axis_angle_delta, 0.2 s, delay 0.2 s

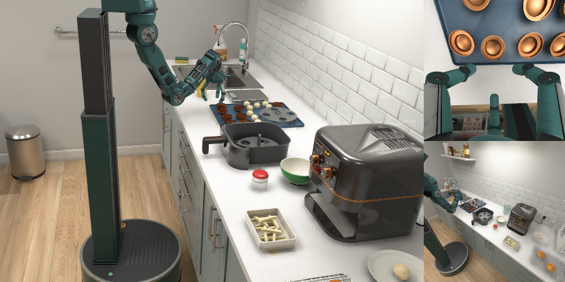R 418 275 93, 0 0 -100, -38 -93 0, 74, tips 0 -45 153, 39 22 152, -39 22 152. Base. Camera 255 -1823 878, 7 90 -44, 100 -5 5

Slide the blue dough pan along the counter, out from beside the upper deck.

position: -0.3 -0.4 -4.3; rotation: 0.01 -0.03 1.00 1.0; gripper: 7.4; thumb: 0.0 0.0 0.0; index: 0.0 0.0 0.0; middle: 0.0 0.0 0.0
base: 0.0 0.0 0.0
